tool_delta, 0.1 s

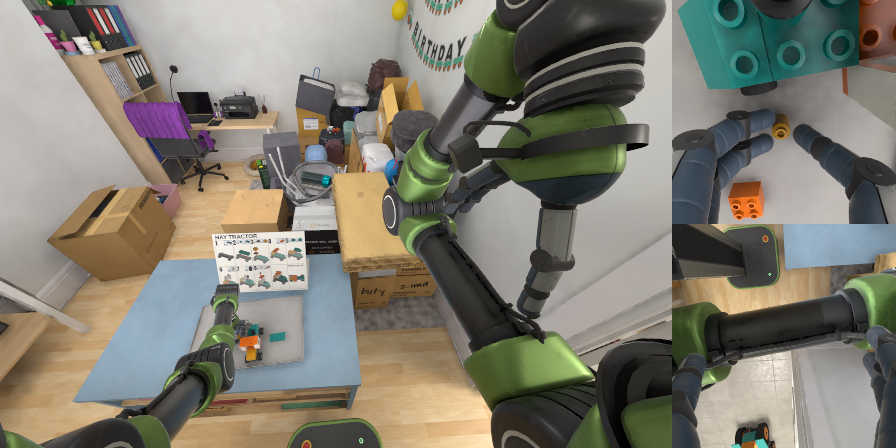R 180 202 174, 0 100 0, -8 0 100, 126, tips 0 -75 146, 12 74 147, -12 74 147. L -405 983 338, 0 100 0, -11 0 -99, 15, tips 0 16 145, 12 -16 146, -12 -16 146. Base. Camera 1794, 0 70 71, 100 0 0

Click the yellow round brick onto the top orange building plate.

R500500500 L500499503500500500492t500495500i500504500m500505500 B500500500
